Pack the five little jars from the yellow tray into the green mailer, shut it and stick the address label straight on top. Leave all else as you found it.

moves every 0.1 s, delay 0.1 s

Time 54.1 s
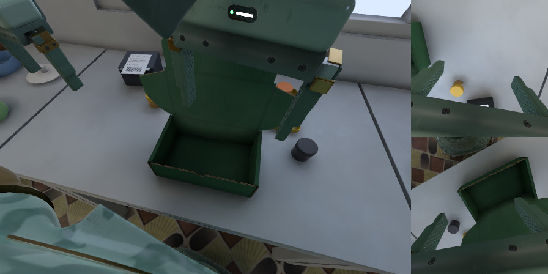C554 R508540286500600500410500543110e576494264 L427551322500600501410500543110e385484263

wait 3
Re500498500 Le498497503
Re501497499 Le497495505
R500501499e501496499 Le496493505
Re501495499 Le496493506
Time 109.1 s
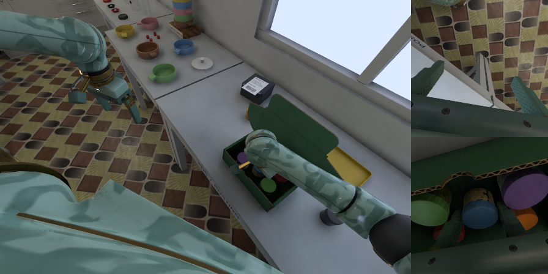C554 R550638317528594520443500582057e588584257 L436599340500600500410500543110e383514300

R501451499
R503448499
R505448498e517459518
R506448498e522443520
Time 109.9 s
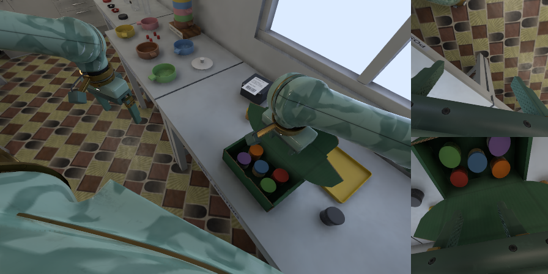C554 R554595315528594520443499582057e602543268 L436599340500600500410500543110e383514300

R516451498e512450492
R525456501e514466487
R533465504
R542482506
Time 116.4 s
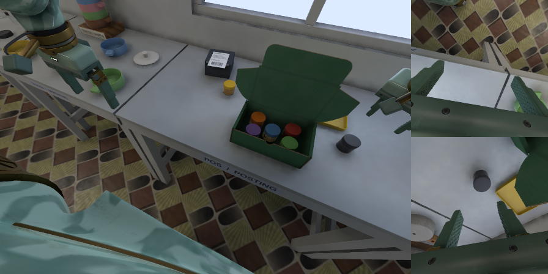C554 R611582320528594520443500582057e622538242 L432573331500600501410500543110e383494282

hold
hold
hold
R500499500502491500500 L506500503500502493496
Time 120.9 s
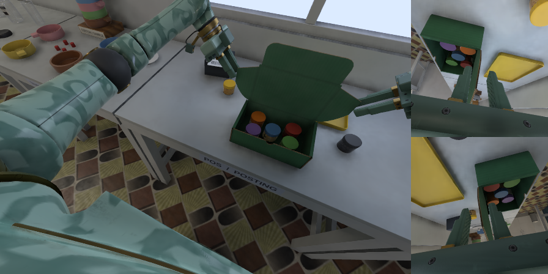C554 R600586334442577528456500410026e614555249 L526587371558577472543500590026e447556332

R491512503500500500495 L507512494
R495507502 L504507496
hold
L500500499
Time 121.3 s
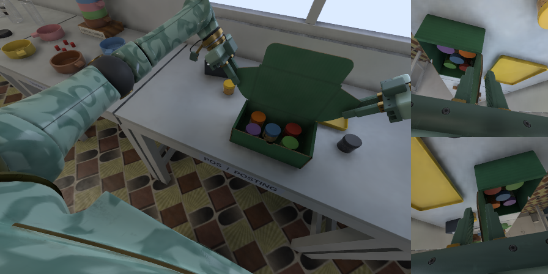C554 R598590335442577528456500410021e613556250 L528590369558577472543500590020e448558331

R500499499500500500495 L500500500500500500495
hold
R499499500500500500495 L499499500500500500495
L499499499
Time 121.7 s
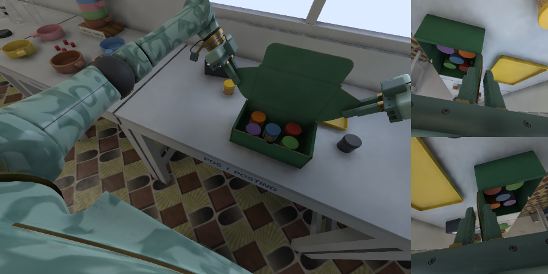C554 R598590335442577528456500410011e613556250 L528590369558577472543500590010e448558331

R500499499500500500497 L499499499500500500497
hold
R500499499500500500497 L500499500500500500497
hold
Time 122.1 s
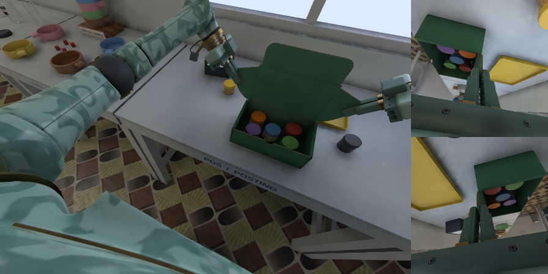C554 R598590335442576528456500410002e613556250 L528590369558577472543501590002e448558331

L500499499
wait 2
R500499500500500500504 L500499499500500500504
R499499500500501500500
R499499498500504500500 L499499498500496500500
R498499496500509500500 L498499496500492500500
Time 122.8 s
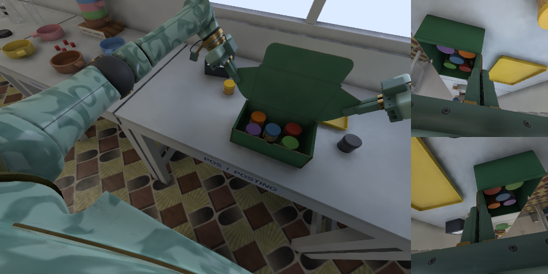C554 R598590335442577529455500411003e614557248 L528590369558577473542500591002e446558331

R496500494500515500500 L497500493500486500500
R495500492500520500500 L497500490500480500500
R493500491501524500500 L497500487500475500500
R491501490501527500500 L498501487501473500500
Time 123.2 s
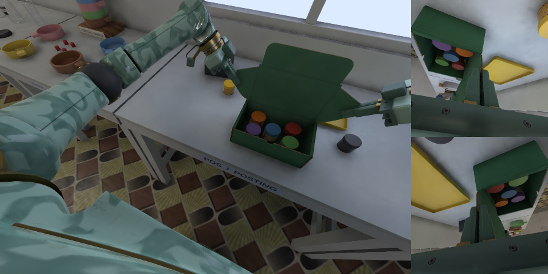C554 R596590333452577543434501425003e620561236 L527590367563577489518499598002e434563329

R490502490502527499500 L499502486502473499500
R489502491503527499500 L500503486502473499500
R488503492503527500500 L501504486502473498500
R488504493504526500500 L502505487503473497500
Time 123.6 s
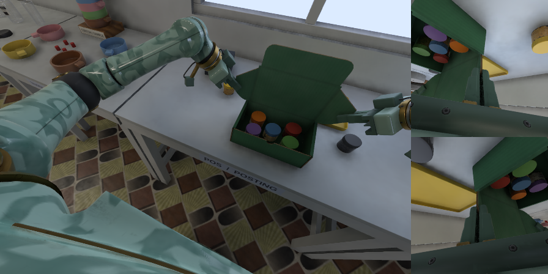C554 R592590329476574563409505459003e624563225 L527590361564574519477495597003e424566326

R487505494505526500500 L503506488503473496500
R487505495505527500500 L504506489503473496500
R487506497506527501500 L505507490503472495504
R487506499507527501500 L506507491504472494500
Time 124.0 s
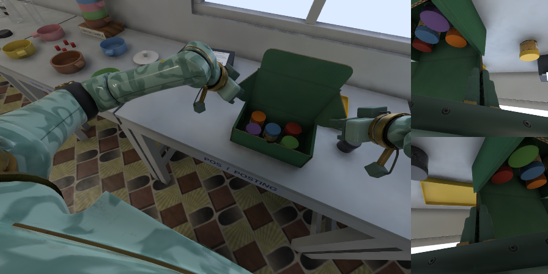C554 R586591327504567574400507499003e620570226 L528591355556567548440493580003e428573323

R487507500508526501500 L507508492504473493500
R488507500509524501500 L507508494505475492500
R490508500510522501500 L506508494506477491500
R491508500511518500500 L504508494507481491500
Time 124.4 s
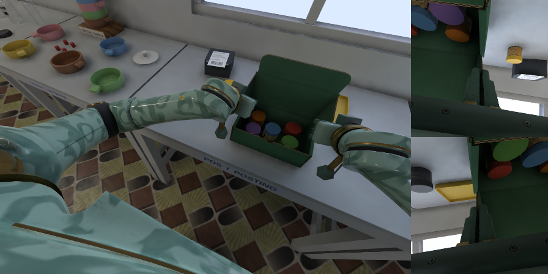C554 R581593326531556577407502537003e608583232 L531593350542556572414498551003e441585316

R494510498513512498500 L501510496509487492500
R496511497514507496500 L499511497512492493500
R498511496513504494500 L497511497513495494500
R499511495512501493500e501503490 L497511498514498494500e492503496
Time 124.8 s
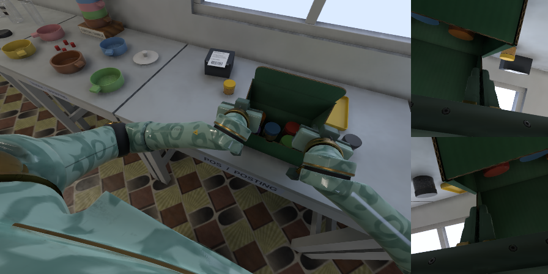C554 R578596325545537581414495550003e603590230 L532597347536538585407505537003e441592311

R501510495511499493500 L496510499513500496500e490499500
R502508496508498493500 L496508500511502499500
R503506497504496493500 L495505502508503502500
R504504498501495494500 L495503503506504503500
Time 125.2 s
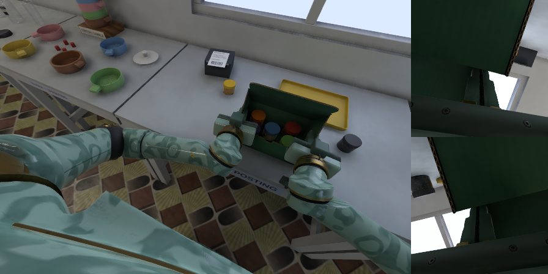C554 R577600323545519587411497546003e606589225 L531601346541520589409504542003e436590311

R504503498 L496502503504502503500
R503502499499500499500
hold
L499500502500498501500
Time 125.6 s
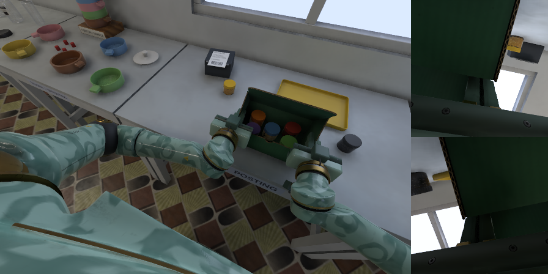C554 R578601323542517589409501542003e608588225 L530601346545517588411500546003e434589312

hold
hold
R503501499499501500513
hold
hold
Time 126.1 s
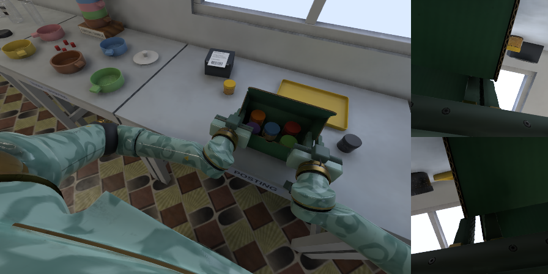C554 R578601323542517589410501543016e608588224 L530601346544518588411499545003e434589312

hold
R499500499
R494498488
R489494477500499500500
R489489477497492500500e515489485
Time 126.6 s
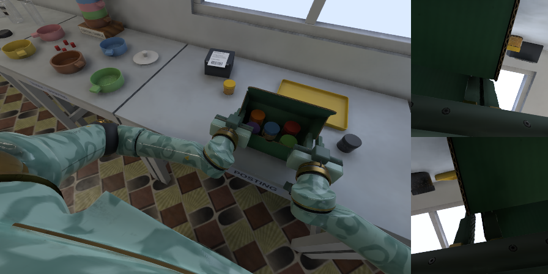C554 R577600319542518589410501543016e608589221 L530601346544517588411499545003e435589312

R493484483494484501503e531469484
R498480489492476502500e541450480
R500478493489470502500
R502479496487468501500
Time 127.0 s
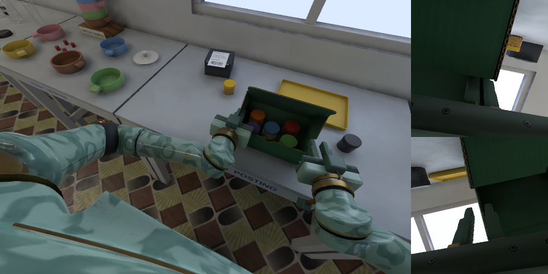C554 R574592312511529595401502510019e623570213 L530601347544517588411499545003e435589312

R505479498485469500509
R509479501484476498500
R513479504484482495500
R515480505484485493509e505447509
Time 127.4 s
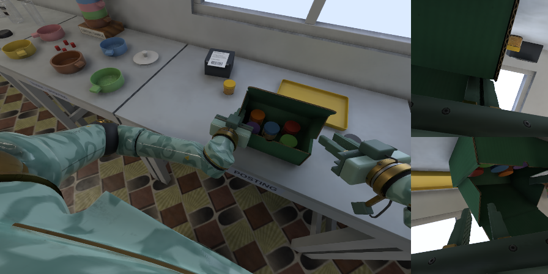C554 R577585312481548585403504476028e631545208 L530601347544517588411499545002e435589312

R516481507483486492500e501448515
R517482509483486492500e497457520
R516482509482485492508
R513483509479483491500
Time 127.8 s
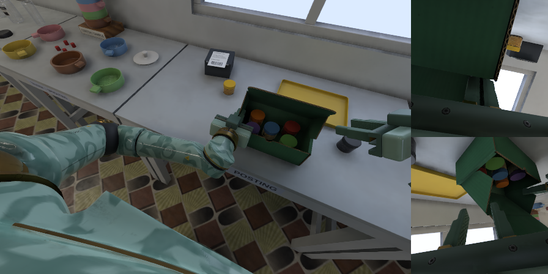C554 R585578316472570565411507455045e630526216 L530601347544517588411499545002e435589312

R506483510477480489511
R497482514478479487500
R487481519481481486510
R474484522485485486500
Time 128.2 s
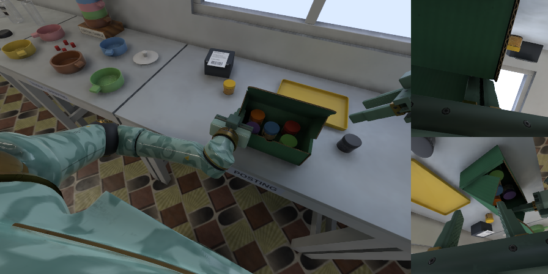C554 R587570321472591531429502430065e621515238 L530601347544517588411499545002e435589312

R463487524489487487508
R458491523491489488500e453481549
R457493522492490488508
R458495520493490489500
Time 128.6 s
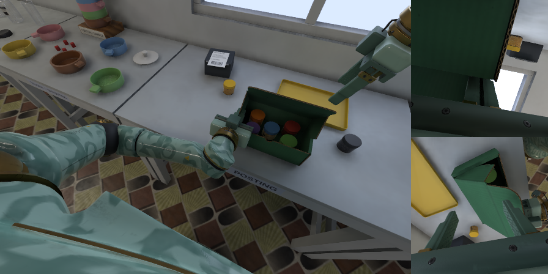C554 R571566331487599511444502417082e601508260 L530602347544517588411499545002e435589312

R461499518493490490503
R473506513495493493500
R484511508497496496500e480512515
R494508503499498498500e493511507
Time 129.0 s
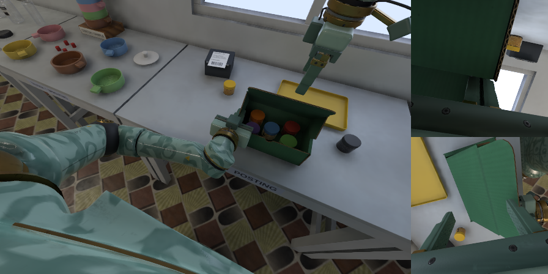C554 R557567338499600500455500411085e585510271 L530602347544517588411499545003e435589312

hold
hold
hold
R499505498500499500500
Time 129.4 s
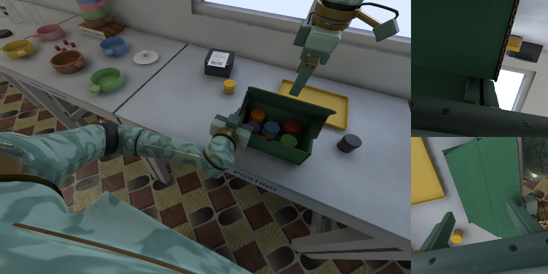C554 R556567338500600500456500410085e584510271 L530601347544517588410499545002e435589312

R498509495500498500500
R496512493
R496514492
R497517492499500501500
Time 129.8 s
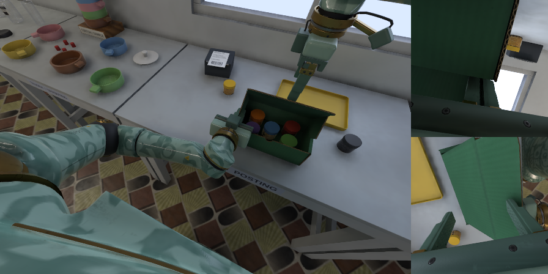C554 R555571336500600500458500409085e587512271 L530602347544517588411499545003e435589312

R497519493498500501497
R497521493498500500500
R497521492499500500500
R498519495499500501500
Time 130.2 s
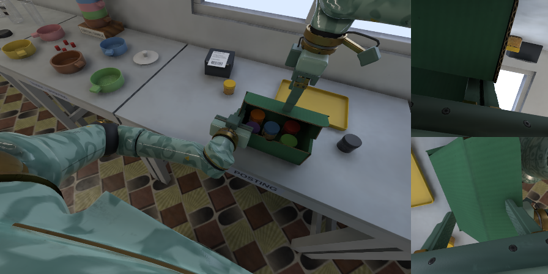C554 R553578333498600496458496409081e589515271 L530602347544517588411499545003e435589312

R500517499499500501496
R501517502499500500500
R502516505499500500495
R502512505504500498500
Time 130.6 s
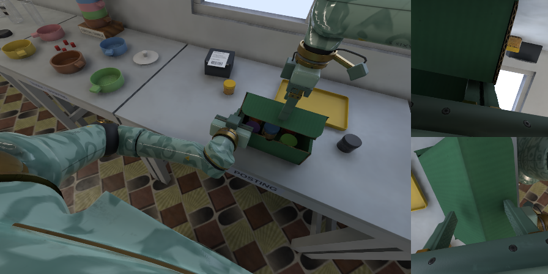C554 R553585333497600494458493410072e588520272 L530602347543518588410499544003e435589312

R503509504510500495495
R503506503513500494500
R503505504512500494495
R503504504511500494500e504492496
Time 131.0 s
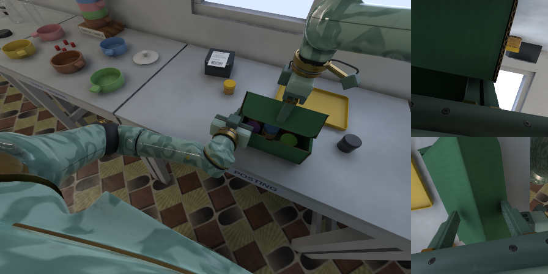C554 R554588335503600507458507409063e591519270 L530602347543518588410499544003e435589312

R503504504510500495495
R503503504509500496500
R503502504508501496495
R502501503505501497500
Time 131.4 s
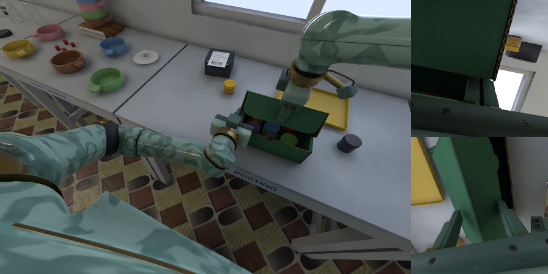C554 R555589336509597520459522411054e593516269 L530601347543518589410499544002e435589312

R501501502503500498495
hold
R501500501501500500495
hold
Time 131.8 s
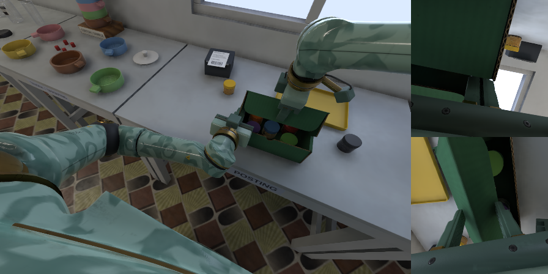C554 R555590337511596524460526412046e593516269 L530601347543518589410499544002e435589312

R501500500500501500495
hold
R500500500500500500495 L499500499500500500511
hold
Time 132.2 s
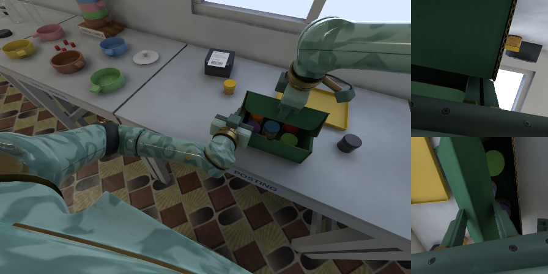C554 R555589337511596524460527413040e593516269 L530601347543518589410499544007e435589312

hold
hold
L493498485
L486497471500501500500e488507490
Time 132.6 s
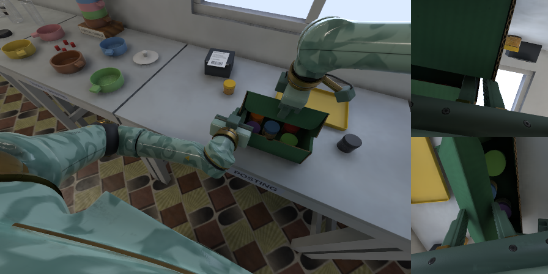C554 R555589337511596524460527412039e593516269 L528601342543518588410499544013e434590311

L479495469500503500500e480502492
R500501499 L474494477501505500505e470493497
R499503498502501499500 L468492495501511499500e451471509
R498505496505501497500 L465490515501516501500e439448517
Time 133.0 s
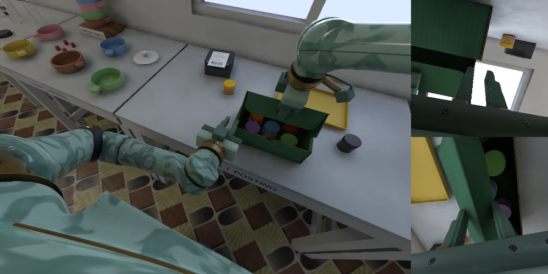C554 R555590337512596526460528413039e593516269 L518599336551517584415499552018e420586311

R498508495509500495500 L470493532504513510500e451446516
R498510494511500495500 L478498542508508518500e472456513
R498511494512500495500 L489502549512503524500e493471513
R498511494512500494500 L495505552514499527505e509483514
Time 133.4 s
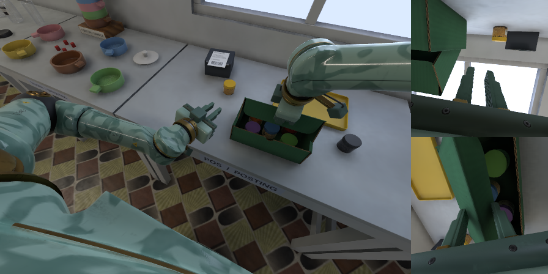C554 R554593335519589541463545419039e594515268 L508598353558522579426473562018e407567317

R499511494511500494500 L499506553515497528500e518488516
R499511495511501495500 L500506552515497528509e521490516
R498511495510501496500 L500505551515497529500e523490515
R498511495507500497515 L499505550515497530504e526491514
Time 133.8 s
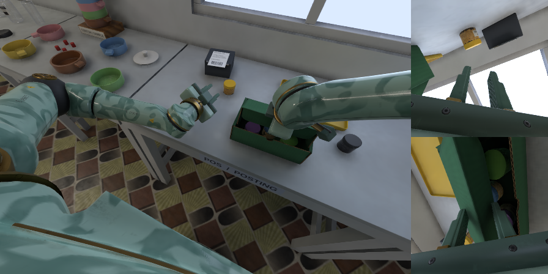C554 R553598333525579556466561428039e592516269 L508601376545524586445432548029e415562324

R497510493497500501500 L500504551515497530500e529492514
R496508491488500505524 L500505551515497529500e531494513
R496506490483500508500 L500505552515497528500e534496511
R495506489482500509511 L501505550513497526503e535498508
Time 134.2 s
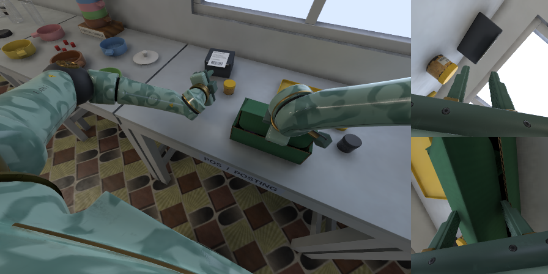C554 R552601329521587545464550421068e593517269 L508603399531520593480406527033e428559329

R494505489483500509500 L501504541511498521500e532499506
R495505490483500508500 L500503531509498516500
R495503492483500508500 L500500517505499509500
R496502494485500508500
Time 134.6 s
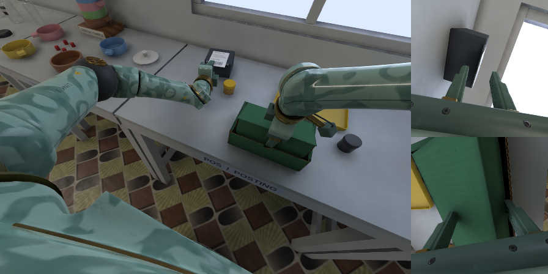C554 R550602326511597523459525412079e593518269 L508604413525514596503401513036e439559331

R497501496491500505500
R499501498496500502500 L501501499
hold
R499502498
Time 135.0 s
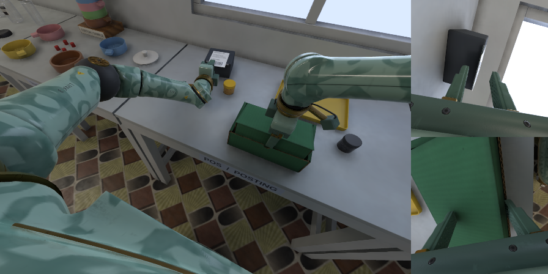C554 R550602325507599515458517411079e593520269 L508605413525514596503401514036e439559331

R499502498498500501500
R498504498494499503500
R498505497491499505500
R499506498490500505500
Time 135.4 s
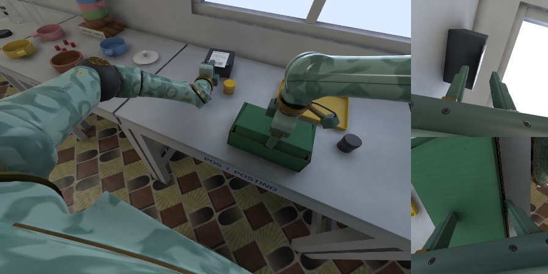C554 R550603325504600509458509410079e593522270 L508605413525514596503401514036e439559331

R499507498491500504500
R499507499
R500507499498500501500
hold
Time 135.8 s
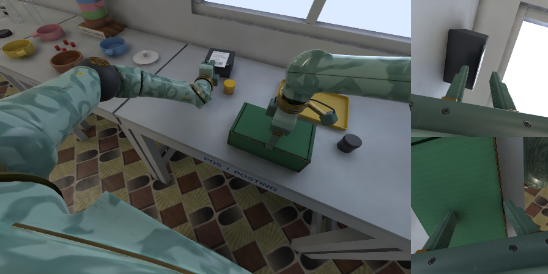C554 R550605325500600501458501409079e592525271 L508605413525514596503401514036e439559331

hold
hold
R500492502 L503500508500500501495
R502481506499500501495 L506501517
R507476515 L507501520500499500495
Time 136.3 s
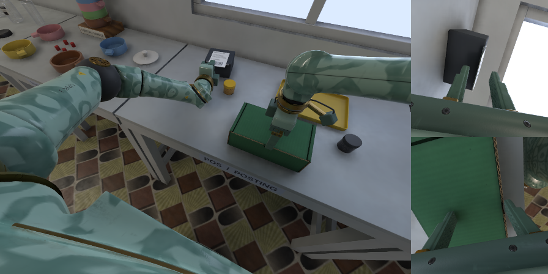C554 R550603325500600500458501409079e592524271 L509605416525514596504401514031e443559331

R511478524500499500495 L506500517
R512479530 L504500510500500500495
R512481531500499500495e481500509
R511484527 L500500499500500500495
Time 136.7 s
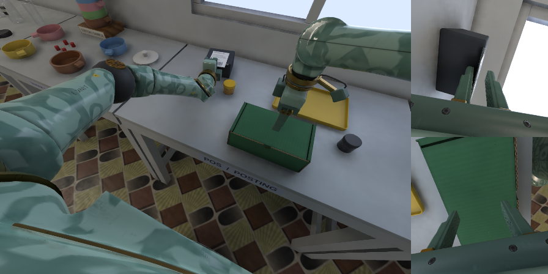C554 R554594336500600500459500409063e586523274 L511605422524514596504401514021e448560330

R509487521501500500495
R505493511 L500499499500500500495
R501498503501500499495
L500499500500500500497
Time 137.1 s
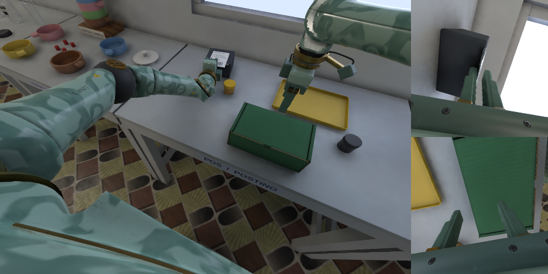C554 R558590344499600500459500409053e582524276 L511605422524514596504401514011e448560330

R500499499500500500495
L500499499500500500497
R500500499500500500495
hold
